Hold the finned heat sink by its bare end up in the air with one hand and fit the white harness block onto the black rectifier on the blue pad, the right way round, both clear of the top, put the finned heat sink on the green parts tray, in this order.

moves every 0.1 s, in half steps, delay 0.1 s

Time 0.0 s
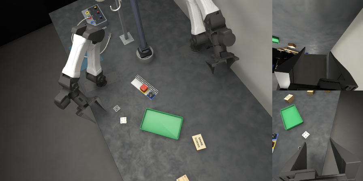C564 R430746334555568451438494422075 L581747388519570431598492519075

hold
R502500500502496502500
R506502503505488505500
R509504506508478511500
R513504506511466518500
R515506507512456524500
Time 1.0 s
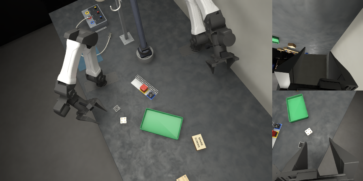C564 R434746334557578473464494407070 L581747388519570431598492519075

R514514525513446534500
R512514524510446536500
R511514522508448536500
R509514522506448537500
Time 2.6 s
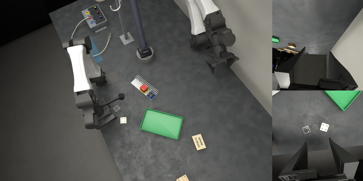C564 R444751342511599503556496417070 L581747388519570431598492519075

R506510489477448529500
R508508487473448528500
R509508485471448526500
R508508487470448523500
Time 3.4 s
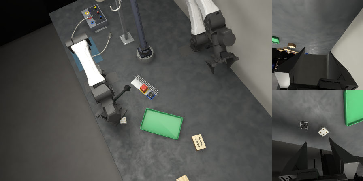C564 R449755342493598481590498456070 L581747388519570431598492519075

R512508488465448515500
R514508486464448512500
R516508486464446512500
R516506486462448510500
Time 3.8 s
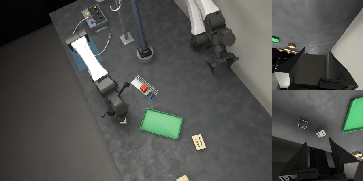C564 R451756343494595468597498476070 L581747388519570431598492519075

R517502485464452508500
R515500484467458505500
R511498484473468504500
R509496483479476503500
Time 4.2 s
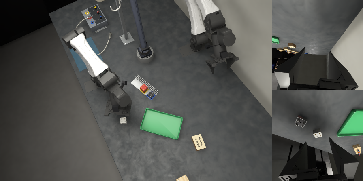C564 R453757343500589454600499499070 L581747388519570431598492519075

hold
hold
hold
R498500498
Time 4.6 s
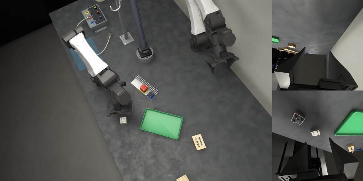C564 R454757341503587450600500505070 L581747388519570431598492519075

hold
hold
R504522487496496499500
R508542473496494497500
R506562464498494498500
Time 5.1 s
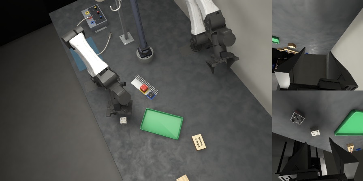C564 R455758340503586449600499505070 L581747388519570431598492519075

R502574466502494500500
R497574471504496501500
R498564477502496500500
R499550484502496500500
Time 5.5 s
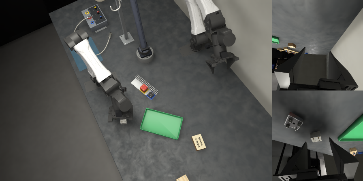C564 R454767337502587452600501506070 L581747388519570431598492519075

R500540490
hold
R501518496500498498500
hold
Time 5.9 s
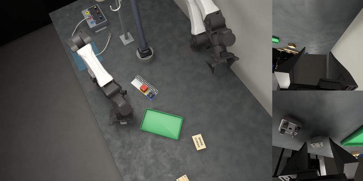C564 R453772336502588452600502507070 L581747388519570431598492519075

hold
R498512502502498500460
R497512504504498501460
R497512504504498501460
